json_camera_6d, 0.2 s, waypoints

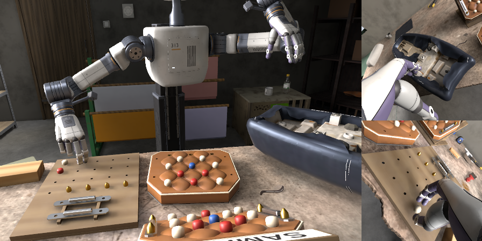R -321 117 818, 2 93 36, 53 30 -79, 27, tips 15 26 124, 24 68 126, 6 68 125, -10 40 66, -21 39 59. L 346 -221 893, 2 93 36, -38 -33 86, 96, tips 15 12 123, 21 -106 124, 4 -106 125, -13 -107 122, -28 -104 102. Base. Camera 436, -2 -93 -36
{"right": {"position": [-0.321, 0.117, 0.818], "rotation": [0.845, -0.214, 0.490, 0.534, 0.296, -0.792], "gripper": 0.027, "thumb": [0.015, 0.026, 0.124], "index": [0.024, 0.068, 0.126], "middle": [0.006, 0.068, 0.125], "ring": [-0.010, 0.040, 0.066], "little": [-0.021, 0.039, 0.059]}, "left": {"position": [0.346, -0.221, 0.893], "rotation": [-0.924, 0.159, -0.348, -0.382, -0.327, 0.865], "gripper": 0.096, "thumb": [0.015, 0.012, 0.123], "index": [0.021, -0.106, 0.124], "middle": [0.004, -0.106, 0.125], "ring": [-0.013, -0.107, 0.122], "little": [-0.028, -0.104, 0.102]}, "base": [0.000, 0.000, 0.000]}

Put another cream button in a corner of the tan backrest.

{"right": {"position": [-0.321, 0.122, 0.820], "rotation": [0.843, -0.215, 0.493, 0.538, 0.295, -0.790], "gripper": 0.025, "thumb": [0.015, 0.028, 0.124], "index": [0.024, 0.065, 0.126], "middle": [0.006, 0.065, 0.125], "ring": [-0.010, 0.041, 0.065], "little": [-0.021, 0.040, 0.059]}, "left": {"position": [0.347, -0.221, 0.893], "rotation": [-0.924, 0.159, -0.348, -0.382, -0.327, 0.864], "gripper": 0.096, "thumb": [0.015, 0.012, 0.123], "index": [0.021, -0.106, 0.124], "middle": [0.004, -0.106, 0.125], "ring": [-0.013, -0.107, 0.122], "little": [-0.028, -0.104, 0.102]}, "base": [0.000, 0.000, 0.000]}
